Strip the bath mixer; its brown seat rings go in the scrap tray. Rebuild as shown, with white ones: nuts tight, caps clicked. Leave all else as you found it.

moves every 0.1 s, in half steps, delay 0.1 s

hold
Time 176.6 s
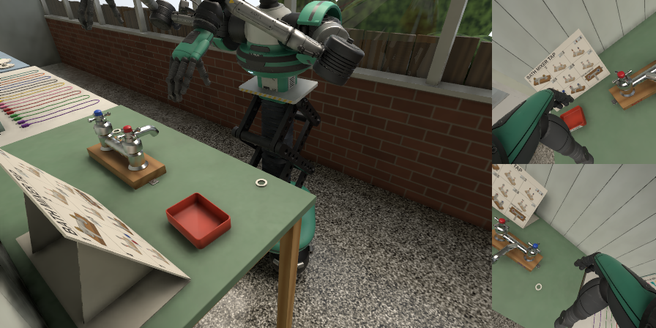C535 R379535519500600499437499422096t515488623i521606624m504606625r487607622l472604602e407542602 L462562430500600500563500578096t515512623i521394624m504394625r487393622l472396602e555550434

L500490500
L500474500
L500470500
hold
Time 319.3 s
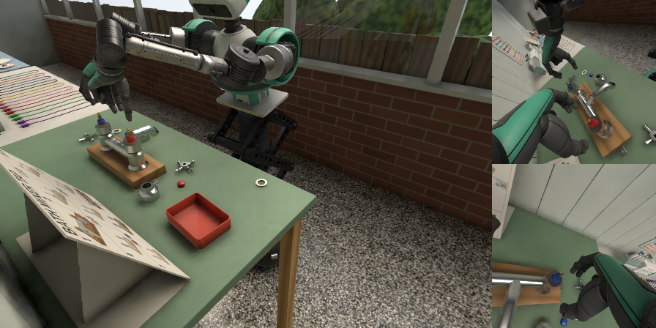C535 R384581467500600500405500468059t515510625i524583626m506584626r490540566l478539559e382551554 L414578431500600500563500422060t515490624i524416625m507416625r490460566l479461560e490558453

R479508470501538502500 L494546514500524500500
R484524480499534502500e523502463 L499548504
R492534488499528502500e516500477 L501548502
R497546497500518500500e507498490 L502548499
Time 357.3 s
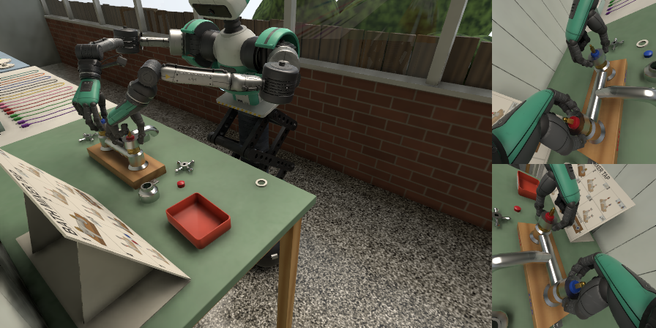C535 R379600461500600500506500400038t515519624i524572625m506573626r490541558l479541553e374560569 L412601433500600499600500507038t515481624i525428626m506428625r490459558l479460553e520565443

Rr499501499l500501498 Lt503482496i498511497r499499499l500499498
R501496502
R501482502t501516497i499493499m500490497r500501499 L500484500t503484497i498510498m500506498r500499499
R500462500t501515497i499494499m500491497r500501499 L500464500t502485497i498509498r500499499l500499499
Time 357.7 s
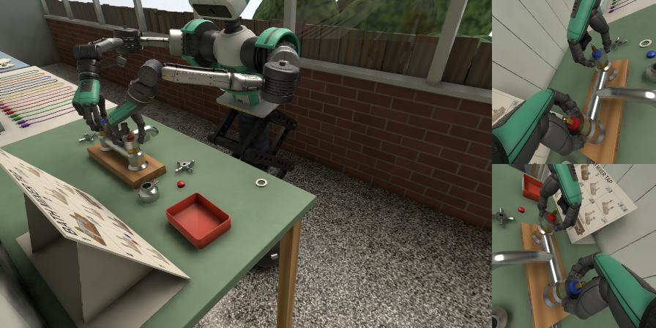C535 R379600462500600500507500400038t515519624i524572625m506573626r490542557l478542551e374559569 L412601434500600500600500508038t515482624i524428626m506428625r490458557l478459551e520565443

R500444500t501514497r500502499 L501444502
R500438500 L501438502t501486498m500505499r500499499
R501442502t501514498m500492498 L501438502i499509498
R496448501t501513498 L503444503e493472504
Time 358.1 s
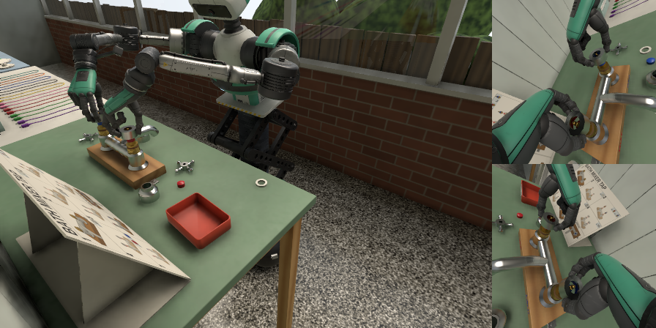C535 R379589462500600500507500400038t515519624i524572625m506573626r490543556l478542551e375555568 L412590434500600499600500507039t515482624i524428626m506429625r490457556l478458551e518561443

R476462505i499495499 L516462514t501486498e511478501
R448476508 L532484533
R425504513 L549512549t501487498
R412530512e497516503 L560538558i499508499
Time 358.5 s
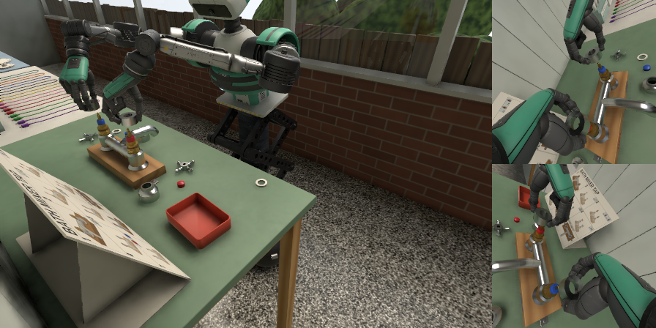C535 R372583463500600500507500400039t515519624i524572625m506573626r490543556l478542551e375555568 L417584438500600499600500507039t515482624i524428626m506429625r490457556l478458551e524559443

R416556511e495526505 L562560558m500504499
R428576510e494530502 L557574555
R446592509 L546586547
R458598507 L538592539
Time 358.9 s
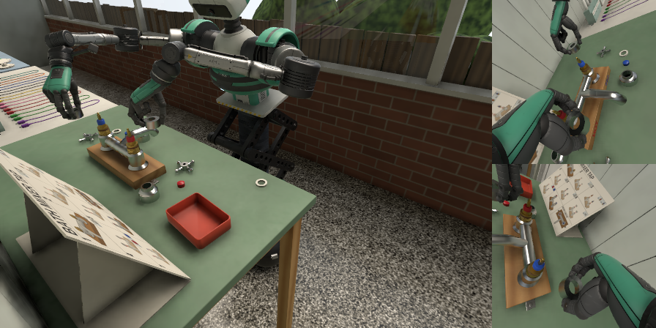C535 R356595465500600500507500400039t515519624i524572625m506573626r490543556l478542551e374561568 L428597449500600499600501508039t515482624i524428626m506428625r490457556l478458551e537564443

R472604506 L529600529
R482604503 L522602519501502498500e526528503
R492592500 L514592513
R496574501 L508574506
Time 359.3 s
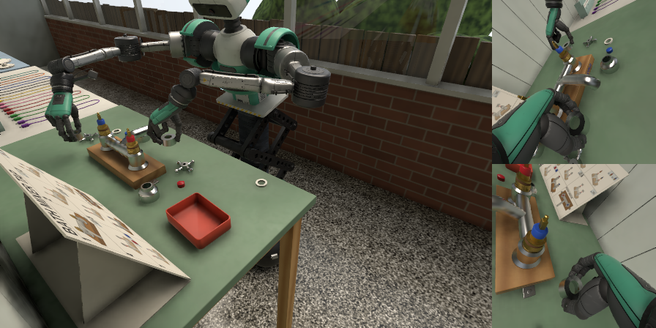C535 R351616465500600500507500400039t515519624i524572625m506573626r490543556l478542551e373570568 L434617455501600500600500507039t515482624i524428626m506428625r490457556l478458551e542571444

R499550502 L503550503
R501530502e500508500 L502530501
R500514500 L501514502
hold
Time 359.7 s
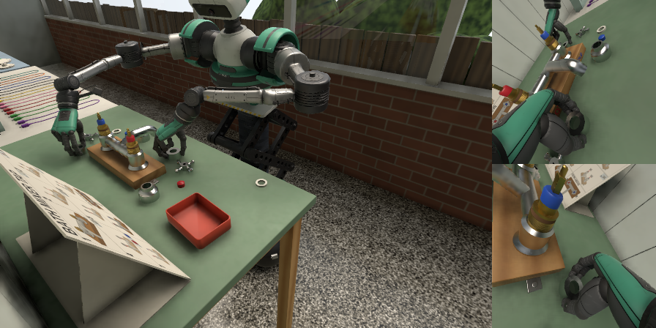C535 R350626465500600500507500400039t515518624i524572625m506572626r490543556l478542551e373573568 L435626455501600500600499507039t515482624i524428626m506429625r490457556l478458551e543573444

hold
Rt500508499i499497500m500495499 L500502500500500500500t500492499i499505499m500503499
Rt500502500i500499500m500499500 L500500500t500498500i500501500m500501500
R500502500t500499500i500501500m500501500 Lt500501500i500499500m500499500
R501498502t500499500i500502500m500502500 L500494500t500501500i500499500m500498500
R501478502t500498500i500502500m500502500 L500474500t500502500i500498500m500498500
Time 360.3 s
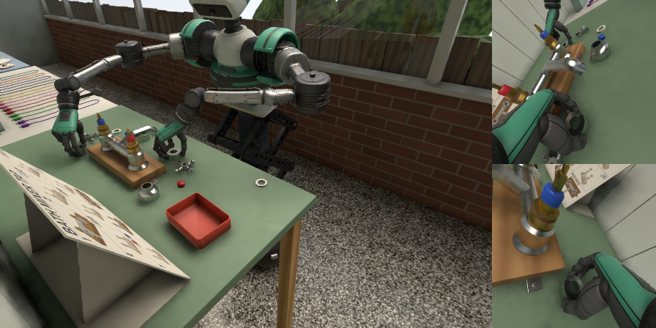C535 R350626465500600500507500400042t515517625i524573625m506574626r490543556l478542551e373573568 L435626455500600500600500507042t515484625i524427626m506427625r490457556l478458551e543573444

R502452499t500498500i500503500m500502500 L500450500t500502500i500497500m500497500
R506428498t500496500i500503500m500503500 L498428499t500504500i500493500m500495500r500501502l500501501
R512418499t500498500i500503500m500504500r500499502l500499501 L495414497t500502500i500495500r500502506l501503503e493468498
R524412497t500499500i500502500r500498506l501498505e499458504 L489402491t500500499i499497499r500501504l500502504e485462498
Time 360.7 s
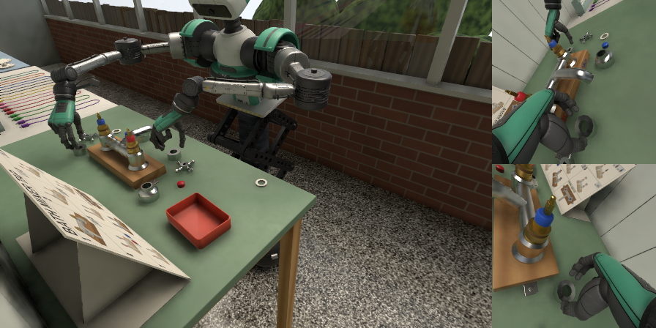C535 R351614465500600500507500400049t515514625i524577625m506577626r490543556l478542551e373568569 L434613455500600500600500507051t515487625i524421626m506422625r490459558l478459552e542569443

R540410495t500501500i500502500r500498504l500498504e501456504 L481396483t500498500i499500499r500501503l501501506e476462496
R556412493r500497504l501499506e503458503 L469400469r500501505l500501505e462466496
R568418491r500498504l500499504 L458406460
R576426489l501499504 L446422447r500500504l500500502
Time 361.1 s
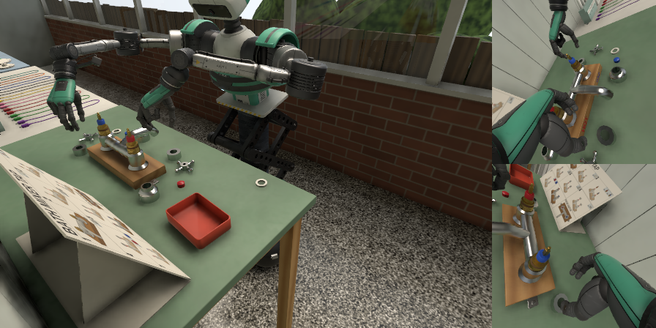C535 R362596464500600500507500400049t515514625i524579625m506579626r490540562l479539557e374560570 L428593449500600500600500507049t515485625i523421625m506421625r490460564l478461558e535562443

R578436491l500500502 L437440439
R574450490r500500502 L434464435l501500501
R564468491 L440486440
R542494493r500501501 L457508458e460498505
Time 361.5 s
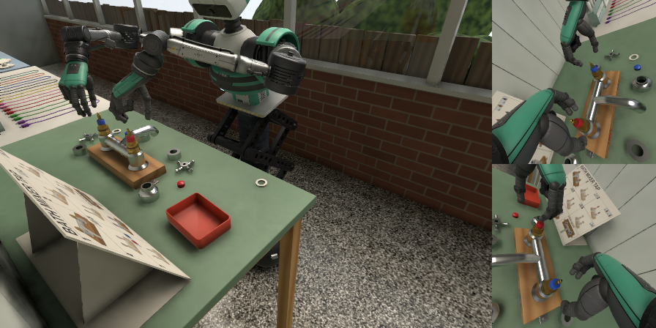C535 R377586462500600500507500400049t515514625i524579625m506579626r490539565l478539559e375555568 L415585437501600500600499506049t515485625i523421625m506421625r490460566l479461559e520559443

R520518498r500501501e499500504 L477526477
R506540500e496510509 L493544491
R502550501e495516505 L499556498
R500552500 L502556499
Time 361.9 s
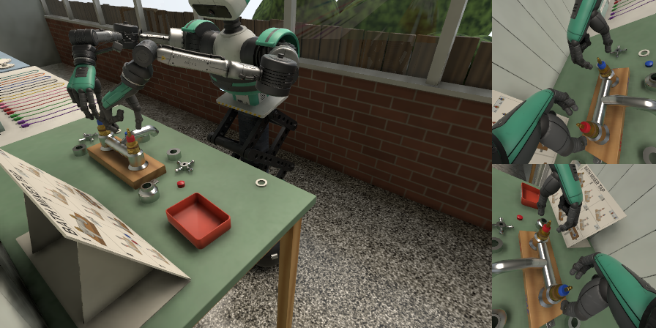C535 R379592462500600500507500400049t515514625i524579625m506579626r490540566l478539559e374556569 L412592434501600500600499507049t515485625i523421625m506421625r490460566l479461559e518562443

R500546500 L500548500
R500528500 L500528500
L500510500
hold
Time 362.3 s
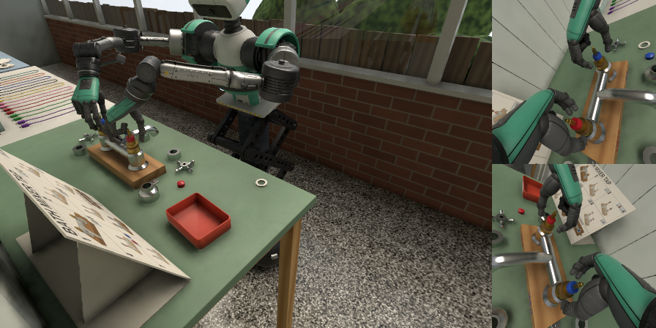C535 R379599462500600500507500400049t515514625i524579625m506579626r490540566l478539559e374559569 L412599434500600500600500507049t515485625i523421625m506421625r490460566l479461559e519564443

R501498502
Rt500503500i500497500m500496499 Lt500497500i500502500m500503500
Rt500505500i500495500m500494499 Lt500495500i500505500m500505500
Ri500495500 Lt500495500m500505500
Rt500505500i500495500m500495500 Lt500495500i500505500m500505500
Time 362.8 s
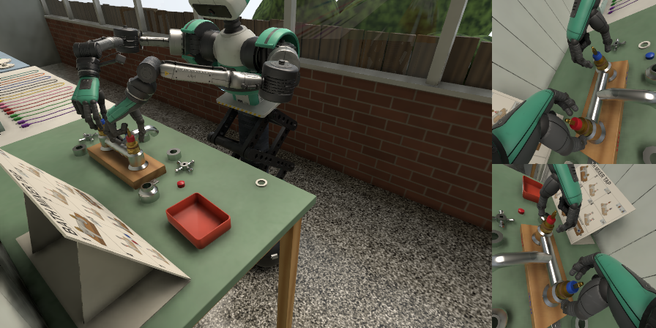C535 R379598462500600500507500400042t515518625i524575625m506575625r490540566l478539559e374559569 L412599434500600500600500507043t515482625i523424625m506425625r490460566l479461559e519565443

Rt500504500i500495500m500496500 Lt500496500i500504500m500505500
Rt499504500i500495500m500496500 Lt500496500i500504500m500505500
Rt499504500i500495500m500496500 Lt500496500i500504500m500505500
Rt500505500i500495500m500496500 Lt500495500i500504500m500505500
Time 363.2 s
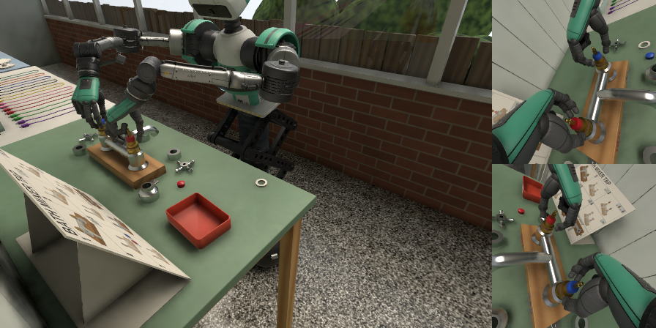C535 R379598462500600500507500400032t515522625i524569625m506570625r490540566l478539559e374559569 L412599434500600500600500507032t515477625i523429625m506431625r490460566l479461559e519565443

Rt500505500i500495500m500496500 Lt500495500i500504500m500505500
Rt500505500i500495500m500496500 Lt500495500i500504500m500505500
Rt500505500i500495500m500496500 Lt500495500i500504500m500505500
Rt500505500i500495500m500496500 Lt500499500i500504500m500505500
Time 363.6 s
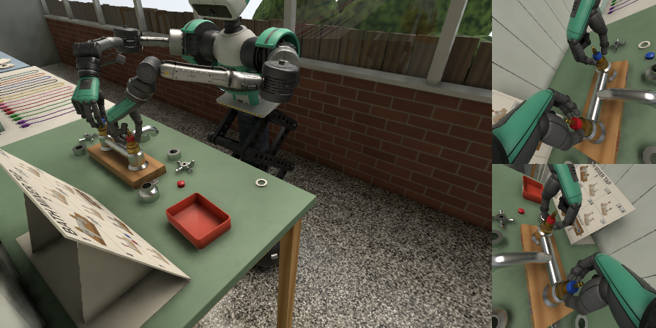C535 R379598462500600500507500400021t515528625i524563625m506565625r490540566l478539559e374559569 L412599434500600500600500507021t515472625i523434625m506437625r490460566l479461559e519565443

Rt500503500i500495500m500495500 Li500504500m500501499
Rt500504499i500499500m500499500 Li500505500m500500499
Rt501510497i499497498m500497498r500500498l501500499 Li500505500
Rt501515495i498495497m500495497r500500497l501500497 Li500503500
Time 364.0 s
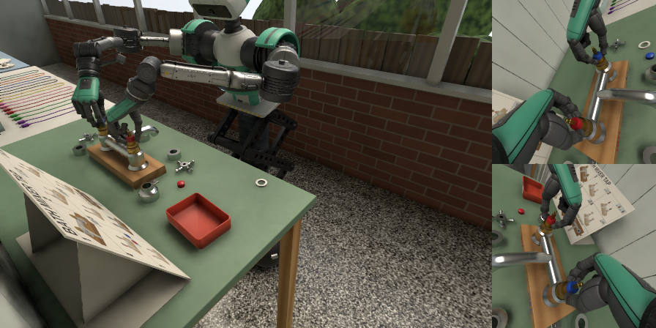C535 R379598462500600500507500400017t515529625i524561626m506563626r490540566l478539559e374559569 L412599434500600500600500507019t515472625i523439626m506438625r490460566l479461559e519565443

Rt501515495i498493497 Lt500492498i500501499m500503499
Ri499492498m499493498r500500497l501500497 Lt501486496i499503498m500505498r500500497l500500498
R500496500r500500497 L502496499t501482495i499506498m500507498
R500484500l500500498 L500484500t501487496i499506498m500506498l501500497
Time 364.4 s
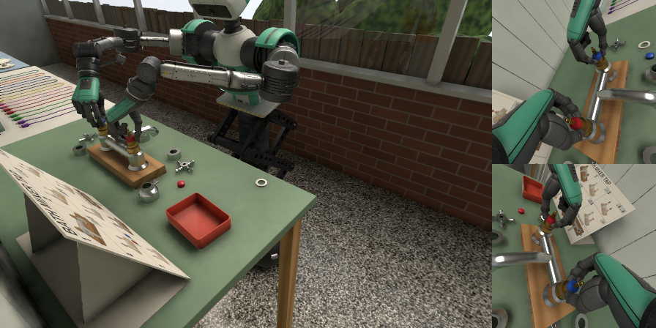C535 R379598462500600500507500400015t515532624i524561625m506563625r490540562l479539556e374559569 L412599434500600500600500507017t515470624i524439625m506438625r490460564l479461558e519565443

R500470500m500493497r500500497l500500498 L501468502t501490497i499505498m499505498r500500497l501499497
R500460500 L501460504t500491498
R497464503r500501497l500501498 L508460508r499500497l500500498
R478474504 L523470523t501489497i499506498r499500497l500500498
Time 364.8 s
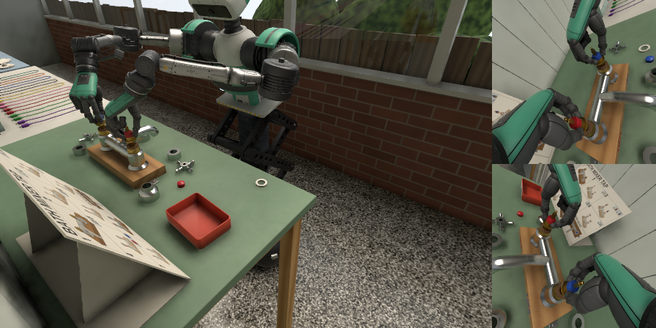C535 R379593462500600500507500400015t515531624i524561625m506562625r490540559l479539554e374557569 L413593434500600500600500507016t515470624i523439625m506439625r491460561l479460555e519562443

R454488507 L540484539t501487496m500506497l500500498e541490497
R430504511r499501498l500501499 L555502555t501486496i499507498m500507497r500499497l500499498e562494497
R416518513 L563518563l500499498
R413534514 L564538565502500499500
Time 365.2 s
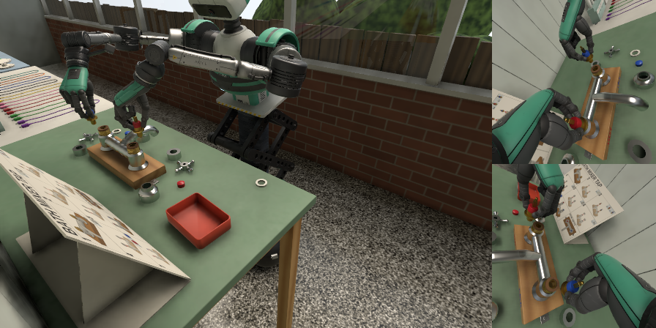C535 R369592463500600500507500400015t515531624i524561625m506562625r490541557l478541552e374559569 L421591443500600499600500507016t515469624i523439625m506439625r490459558l479460552e530561442

R418548512r500502499l500501499 L560554558r500499499l500499499
R432564511e498524499 L548568547
R448572508e498526499 L537576537
R470566504e498526501 L523568525r500498499
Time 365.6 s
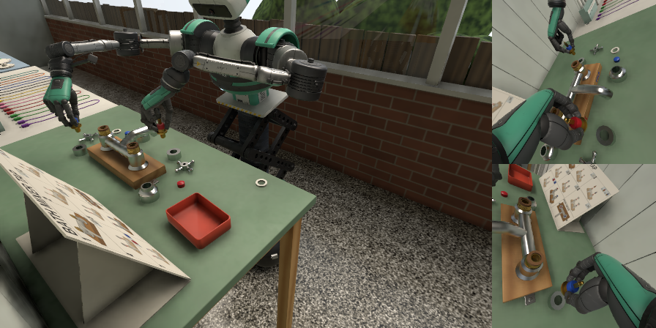C535 R353603465500600500507500400015t515531624i524561625m506562625r490543556l478542551e373564569 L432603454500600500600500507016t515469624i524439625m506439625r490458556l478459551e541566443

R488550501e498522501 L511552511
R496526501e501510502 L503526503
L501510502
hold
